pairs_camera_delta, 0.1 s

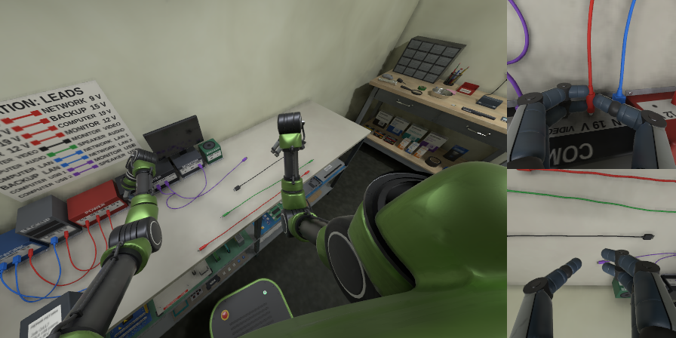R 122 -90 797, -22 46 86, -68 56 -47, 29, tips 0 -23 145, 12 22 146, -12 23 147. L -533 141 815, -11 72 68, -84 30 -46, 5, tips 0 10 128, 12 -11 131, -12 -11 131. Base. Head -24 50. Camera 1601, 0 -64 -77

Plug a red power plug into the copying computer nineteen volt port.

R: position x=+0 y=+0 z=+0 rotation rx=-0.1 ry=+0.0 rz=+0.0 grip=+1 thumb thumb_x=+0 thumb_y=+0 thumb_z=+0 index index_x=+0 index_y=+0 index_z=+0 middle middle_x=+0 middle_y=+0 middle_z=+0 | L: position x=-2 y=-3 z=+2 rotation rx=+0.2 ry=+0.0 rz=+0.1 grip=-5 thumb thumb_x=+0 thumb_y=-8 thumb_z=-5 index index_x=+0 index_y=+7 index_z=-3 middle middle_x=+0 middle_y=+7 middle_z=-3 | base forward=+0 left=+0 turn_left=+0.0
